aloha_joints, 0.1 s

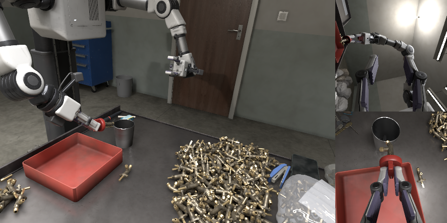R joints 114 47 90 39 -41 18, 519 -403 132, 25 66 -71, 97 -16 20, 9. L joints 92 -7 69 -78 103 -69, 592 -26 258, -2 -96 28, -3 28 96, 45. Torso joints 680. Camera 954 -837 459, -37 83 -42, 90 43 7
[1.611, -0.125, 1.213, -1.361, 1.798, -1.205, 0.47, 1.987, 0.824, 1.576, 0.672, -0.719, 0.314, 0.10, 0.680]

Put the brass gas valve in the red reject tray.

[1.610, -0.125, 1.212, -1.362, 1.799, -1.204, 0.47, 1.908, 0.876, 1.506, 0.716, -0.749, 0.219, 0.00, 0.680]
